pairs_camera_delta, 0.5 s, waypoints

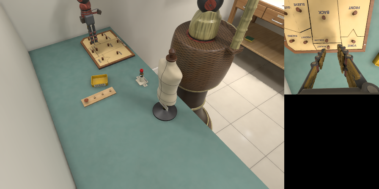R -339 -386 1302, 1 66 75, 54 63 -56, 37. Base. Camera 852, -1 -66 -75

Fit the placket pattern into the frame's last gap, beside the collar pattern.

position x=+35 y=-34 z=-49 rotation rx=-0.1 ry=+0.5 rz=+0.2 grip=+62 | base forward=+0 left=+0 turn_left=+0.0
